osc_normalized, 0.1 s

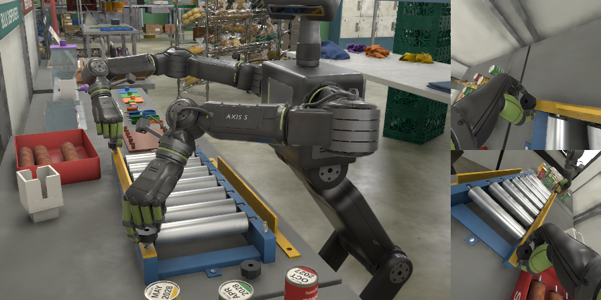R 524 -197 1031, -2 0 -100, -18 98 0, 20, tips 15 22 124, 15 68 126, 7 45 63, -10 43 56, -22 42 51. L 523 363 1034, 0 0 -100, -81 -59 0, 21, tips 16 -21 124, 16 -70 125, 6 -45 63, -11 -43 56, -22 -42 50. Base. Camera 623 1147 1457, -29 -90 -32, -95 31 0

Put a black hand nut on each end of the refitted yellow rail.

[0.001, 0.002, -0.010, 0.000, 0.002, -0.056, 0.91, 0.000, 0.000, 0.000, 0.000, 0.000, 0.000, 0.000, 0.000, 0.000, 0.000, 0.000, 0.000, 0.000, 0.000, 0.000, 0.001, 0.004, -0.014, 0.000, 0.002, -0.055, 0.87, 0.000, 0.000, 0.000, 0.000, 0.000, 0.000, 0.000, 0.000, 0.000, 0.000, 0.000, 0.000, 0.000, 0.000, 0.000, 0.000, 0.000, 0.000]
